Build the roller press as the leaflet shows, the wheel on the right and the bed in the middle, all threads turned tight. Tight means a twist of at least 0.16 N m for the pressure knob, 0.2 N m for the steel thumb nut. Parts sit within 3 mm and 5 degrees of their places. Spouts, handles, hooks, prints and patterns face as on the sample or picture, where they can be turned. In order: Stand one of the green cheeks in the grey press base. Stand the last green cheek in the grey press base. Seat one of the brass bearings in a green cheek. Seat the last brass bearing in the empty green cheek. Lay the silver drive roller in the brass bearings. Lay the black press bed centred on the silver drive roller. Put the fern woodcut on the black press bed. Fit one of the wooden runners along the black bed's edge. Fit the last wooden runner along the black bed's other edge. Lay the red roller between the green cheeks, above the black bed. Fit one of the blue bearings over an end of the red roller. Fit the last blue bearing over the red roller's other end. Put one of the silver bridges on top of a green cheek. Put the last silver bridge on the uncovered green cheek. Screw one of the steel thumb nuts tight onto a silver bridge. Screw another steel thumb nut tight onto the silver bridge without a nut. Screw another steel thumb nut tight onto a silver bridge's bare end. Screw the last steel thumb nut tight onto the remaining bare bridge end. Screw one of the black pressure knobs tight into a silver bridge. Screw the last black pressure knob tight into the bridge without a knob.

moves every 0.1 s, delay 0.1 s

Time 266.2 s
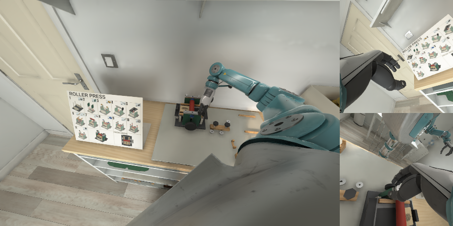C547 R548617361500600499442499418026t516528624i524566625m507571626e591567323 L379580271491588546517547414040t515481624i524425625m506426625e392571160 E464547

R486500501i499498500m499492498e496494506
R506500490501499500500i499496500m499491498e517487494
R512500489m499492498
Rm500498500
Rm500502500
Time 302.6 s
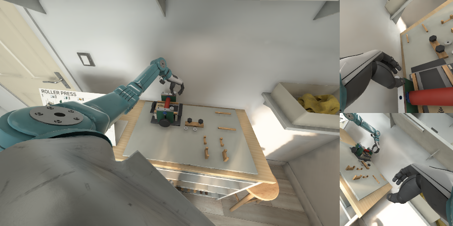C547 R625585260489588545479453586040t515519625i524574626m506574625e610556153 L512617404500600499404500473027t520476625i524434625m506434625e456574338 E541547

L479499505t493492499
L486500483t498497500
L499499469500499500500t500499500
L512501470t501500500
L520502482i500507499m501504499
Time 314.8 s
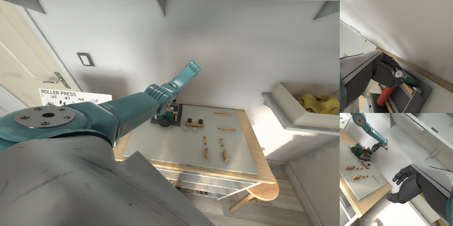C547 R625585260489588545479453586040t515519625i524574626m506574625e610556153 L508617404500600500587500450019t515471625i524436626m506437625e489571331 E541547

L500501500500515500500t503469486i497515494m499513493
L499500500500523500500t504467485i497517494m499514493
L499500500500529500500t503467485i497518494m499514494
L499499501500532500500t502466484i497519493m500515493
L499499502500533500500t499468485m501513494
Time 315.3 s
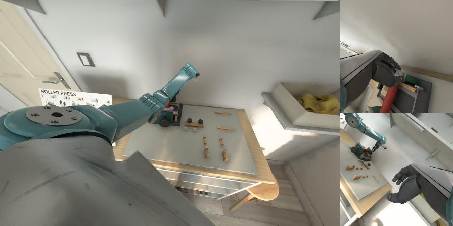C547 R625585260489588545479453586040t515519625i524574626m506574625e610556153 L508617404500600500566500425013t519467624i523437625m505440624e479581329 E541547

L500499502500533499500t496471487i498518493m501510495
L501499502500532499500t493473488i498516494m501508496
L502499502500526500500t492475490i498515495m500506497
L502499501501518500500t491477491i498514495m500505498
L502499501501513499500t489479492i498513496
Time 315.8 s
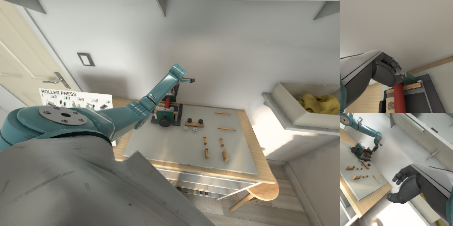C547 R625585260489588545479453586040t515519625i524574626m506574625e610556153 L508617404499600499517500402013t523467624i524437625m505442623e465588328 E541547

L502499501500512499500t489480492m501504498
L502499501500512499500t488481493i498512496
L500500500500497500500m501504498
Lt487481493
hold
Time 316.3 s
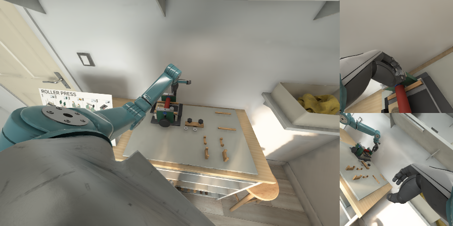C547 R625585260489588545479453586040t515519625i524574626m506574625e610556153 L508617404500600500504500400014t521467624i525436626m505441624e462589327 E541547

hold
hold
L501500500500499500500t494489496i498507498m501503499
L501500500500497500500t499498500i500501500m500501500
L501500501500500500500t500501500i500499500m500499500
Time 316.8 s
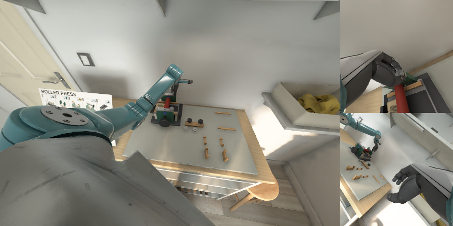C547 R625585260489588545479453586040t515519625i524574626m506574625e610556153 L508617404500600500509500400014t520468624i525436626m505440624e463589327 E541547

L501500500500503500500t499501500i500499500m500498500
L501498500500503500500t499502500i500498500m500497500
L501496500500502500500t499502500i500498500m500497500
L500494500t498505500i500496500m500495500
L499492500t497504500i499498500m501495500
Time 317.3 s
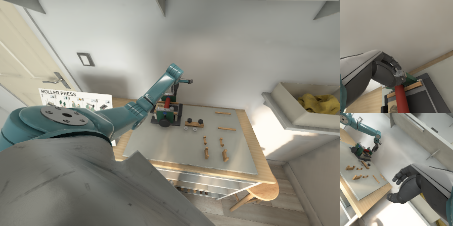C547 R625585260489588545479453586040t515519625i524574626m506574625e610556153 L508616404500600500507500400021t520471625i525433626m505436625e463589327 E541547

L499489500t497503500
L500487500t497501500
L500489500
L500492500
L500495500
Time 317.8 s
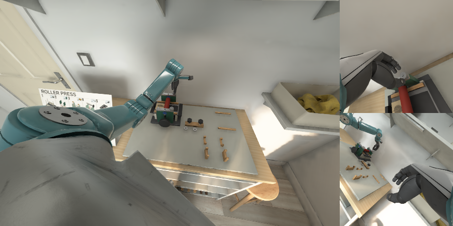C547 R625585260489588545479453586040t515519625i524574626m506574625e610556153 L508611404500600500507500400028t516475625i524431626m506432625e463587329 E541547

hold
hold
hold
hold
L502494497500503500500t500503500i500497500m500497501
L505490492500508500500
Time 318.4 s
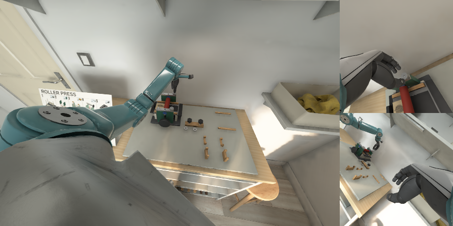C547 R625585260489588545479453586040t515519625i524574626m506574625e610556153 L508609404499600500506500400030t515475625i524431626m506431625e463587329 E541547

L511497483500516500500
L515509475500523500500
L519517468500529500500
L522521465500533500500
L523523463500534500500
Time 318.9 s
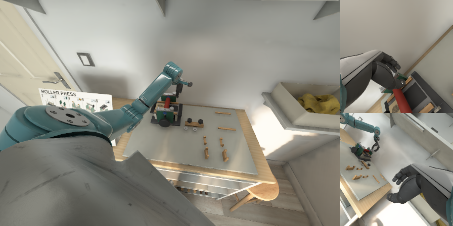C547 R625585260489588545479453586040t515519625i524574626m506574625e610556153 L515612392499600501469501405034t515478625i524428626m506429626e458591326 E541547

L523523463499534499500
L523523463499535499500
L523523463500535500500
L523523463500534500500
L524523463499534500500
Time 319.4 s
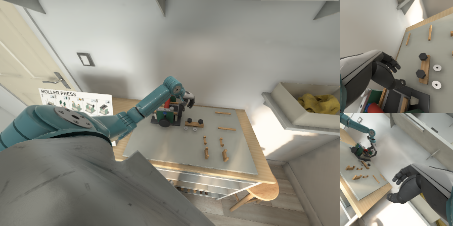C547 R625585260489588545479453586040t515519625i524574626m506574625e610556153 L528624372499600501418500442034t515478625i524428626m506429626e451596320 E541547

L523523464499534500500
L521522467500532500500
L518521472500527500500
L515520477499521500500
L509519486499513499500
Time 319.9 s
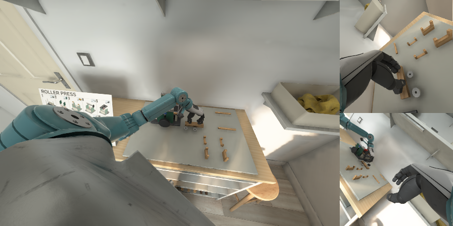C547 R625585260489588545479453586040t515519625i524574626m506574625e610556153 L538636355500600501400500494034t515478625i524428626m506429626e453597320 E541547

L503517494
L500511499500501500500
hold
hold
hold
hold
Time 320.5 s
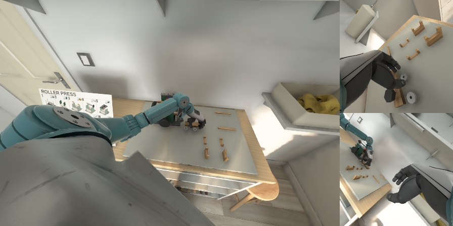C547 R625585260489588545479453586040t515519625i524574626m506574625e610556153 L540642352500600500400500502034t515478625i524428626m506429626e456598319 E541547

L500508500
L500517500
L500519500
L500515500
L500509500
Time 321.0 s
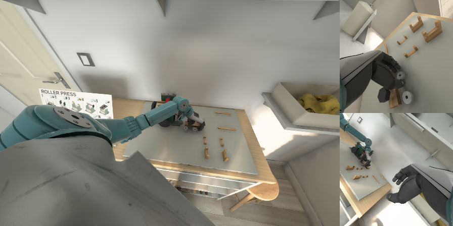C547 R625585260489588545479453586040t515519625i524574626m506574625e610556153 L540648352500600500400500502034t515478625i524428626m506429626e456599317 E541547

hold
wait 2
Lt500494500i500507500m500506500
hold
Lt500494500i500507500m500506500
Lt500495500i500508500m500506500
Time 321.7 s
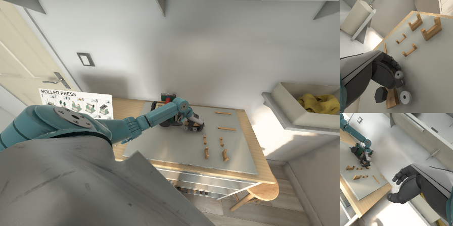C547 R625585260489588545479453586040t515519625i524574626m506574625e610556153 L540649352500600500400500502025t515474625i524433626m506433626e457599317 E541547

Lt500495500i500507500m500506500
Lt500500499i500508499m500501499
Lt500494498i499504498m500503498
Lt501487496i499505497m500505497
Li499504498
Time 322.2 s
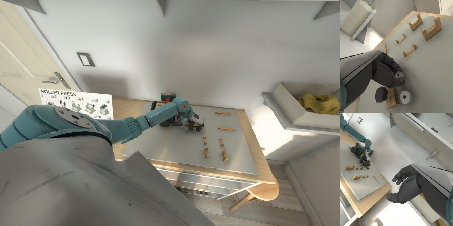C547 R625585260489588545479453586040t515519625i524574626m506574625e610556153 L540649352500600500400500502018t515472625i525441626m506438625e456599317 E541547

hold
hold
Li498506498m500505498
Lt501488497
Lm500506498
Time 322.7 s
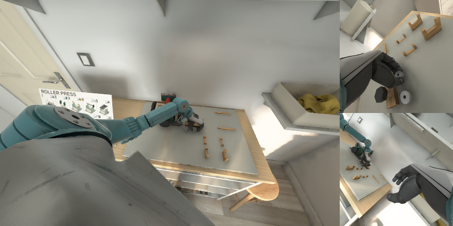C547 R625585260489588545479453586040t515519625i524574626m506574625e610556153 L540649352500600500400500502016t515470624i524440626m506438625e456599317 E541547

hold
L500498500t501487497i499507498
L499489500500499500500
L498477501500498500500t502486496
L495466502500496500500m500507497
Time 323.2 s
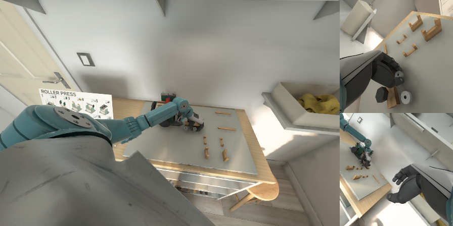C547 R625585260489588545479453586040t515519625i524574626m506574625e610556153 L540647352500600500400500502016t515470624i524440626m506438625e456599317 E541547

L492457503500494500500
L488448504500492500500
L485442504500490500500t501485495i498508497
L481439505499488500500
L477443507499485500500
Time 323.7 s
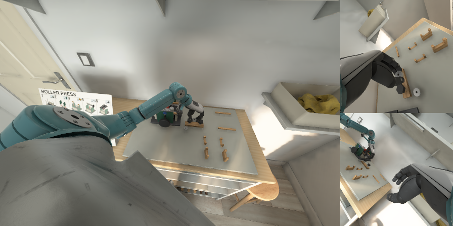C547 R625585260489588545479453586040t515519625i524574626m506574625e610556153 L535623354500600501401500490016t516470624i524440626m506438625e450595322 E541547

L468460510499478500500
L458479513500471500500
L453493515500468500500
L453498515500468500500e471504486
L453500515499468501500
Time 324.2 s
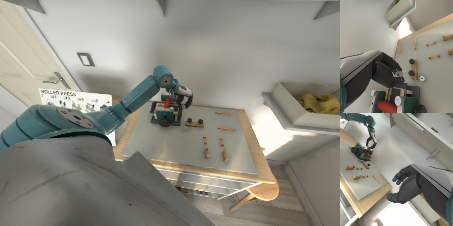C547 R625585260489588545479453586040t515519625i524574626m506574625e610556153 L517605360501600501414501449016t516470624i524440625m506438625e437591323 E541547

L454501515499468501500
L456504514500469500500
L459508513500471500500
L465511511500476501500
L472512509500481501500
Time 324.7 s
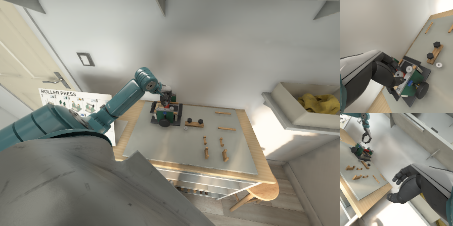C547 R625585260489588545479453586040t515519625i524574626m506574625e610556153 L493607367501600500455501411016t516470624i524440625m506438625e425593315 E541547

L480511506500486501500
L487508504500490501500
L494504502
L498502501
L500501500500500500500
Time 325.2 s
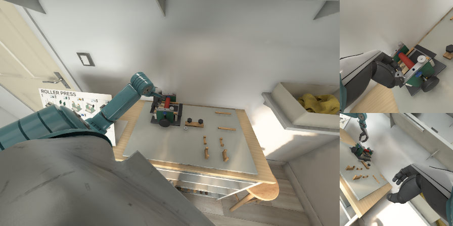C547 R625585260489588545479453586040t515519625i524574626m506574625e610556153 L483611370500600500477500403016t516470624i524440625m506438625e422595310 E541547

L500500500
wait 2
L501501500
L502503500
L502504499499499500500
L501505499
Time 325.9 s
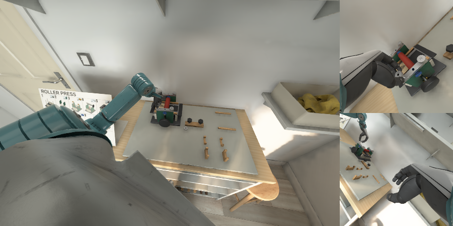C547 R625585260489588545479453586040t515519625i524574626m506574625e610556153 L483612370500600500477500403016t516470624i524440625m506438625e423595310 E541547

L500505500
L500506500
L500505500
L500505500
L500505500
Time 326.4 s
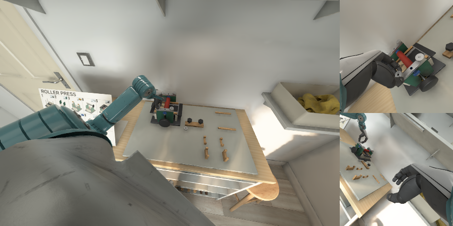C547 R625585260489588545479453586040t515519625i524574626m506574625e610556153 L484615370500600499478499402016t516470624i524440625m506438625e423596309 E541547

L500505500
L500504500
hold
L500502500500500500500
L500500500
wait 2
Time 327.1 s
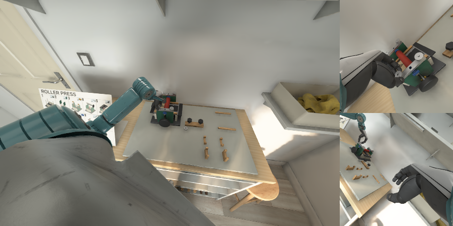C547 R625585260489588545479453586040t515519625i524574626m506574625e610556153 L484616370500600500478500402016t516470624i524440625m506438625e423596308 E541547

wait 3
L499500499500510500500
L499500499500522500500
L499501499500538500500
L499501499500553500500
L499501499500560500500e479470514
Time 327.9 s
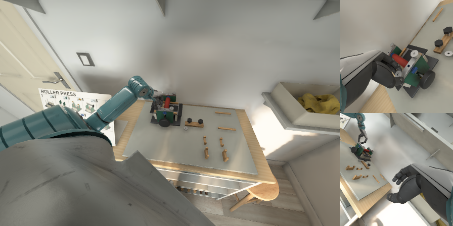C547 R625585260489588545479453586040t515519625i524574626m506574625e610556153 L483616370500600500450500414016t516469624i524440625m506438625e416592308 E541547

L499501500500561499500
L500500500500561499500i499508498m499509497e509480528
L500500500500561500500
L500501500500562500500
L500500500500558499500
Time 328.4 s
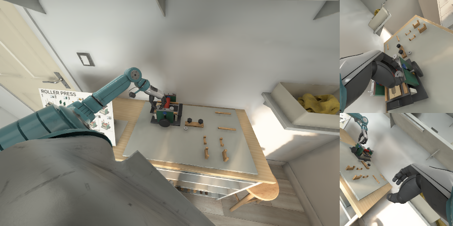C547 R625585260489588545479453586040t515519625i524574626m506574625e610556153 L483616370500600500400500505015t516469624i524440626m506438625e415579321 E541547

L500500500500537499500
L500500500500514500500
hold
hold
hold
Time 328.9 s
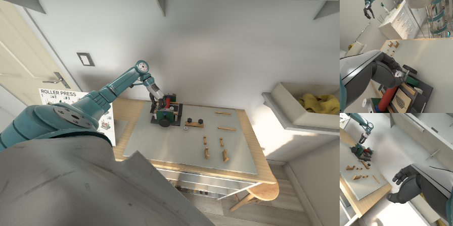C547 R625585260489588545479453586040t515519625i524574626m506574625e610556153 L483616370501600500418501557015t517470624i525440626m505438625e427577329 E541547

Lt499492498i499504499m500503499
L501500503t499500500i500501500m500500501
L501501512500497500500t500501500i500499500m500499500
L499501518500493500500t500502500i500499500m500499500
L490501504501491500500t500502500i499501499m500498499
L482502484501491500500i498505498m500497500
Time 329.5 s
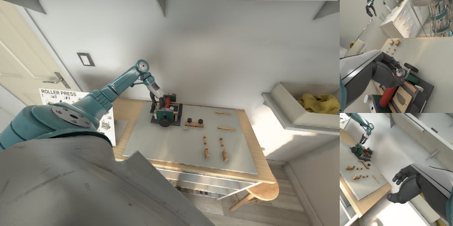C547 R625585260489588545479453586040t515519625i524574626m506574625e610556153 L484616373501600499415501553021t517471624i527432627m505437625e429576331 E541547

L490501473500492501500t500500499i498508498
L504501475499492501500t500499500i498507498
L518500495500492500500i500501500m500506498
L523500517500492500500t499500500i500496500m500501499
L512500529500491500500t499501500m501500500
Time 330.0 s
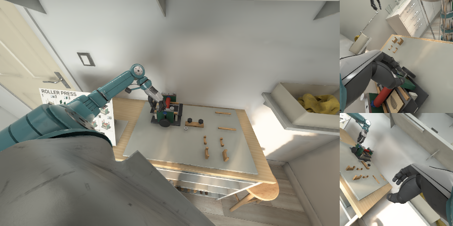C547 R625585260489588545479453586040t515519625i524574626m506574625e610556153 L484616366500600500408500539020t517471624i524438625m505434625e419577325 E541547

L498500530500491499500t493497500
L486501513500492499500t491493499
L478501491500492500500
L485499473501492500500t500499500e467500477
L497500467500492501500t501500500i499506499
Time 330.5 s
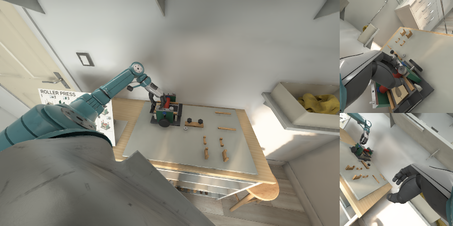C547 R625585260489588545479453586040t515519625i524574626m506574625e610556153 L481616373501600500403501524026t514472624i525428626m506434625e418577325 E541547

L511501479499492501500i499507499
L520500501500492500500i500502500
L516500522500492500500t500501500
L504500532500492500500i500499500
L490500526500492499500
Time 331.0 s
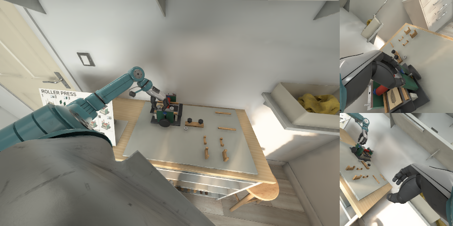C547 R625585260489588545479453586040t515519625i524574626m506574625e610556153 L486617368500600499400500510027t521476625i524434625m506434625e416579322 E541547

L481501509500492499500t493493499
L482501485501492500500t498497500
L492499469501492500500t500499500
L507500469499492501500i500506499m500499500
L518501480499492501500i499507499m501505499
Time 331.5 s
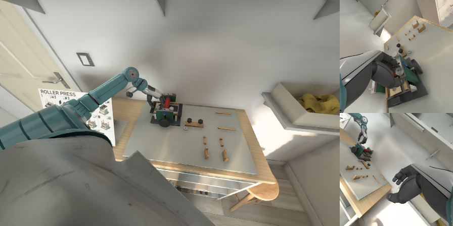C547 R625585260489588545479453586040t515519625i524574626m506574625e610556153 L481616369501600501400501494028t514472624i524428626m506429627e410577317 E541547

L518501505500492500500i500502500m501506498
L510500526500492500500m500502499
L495500531499492500500i500499500
L482500525500492499500m500499500
L480500504501492499500t493492499
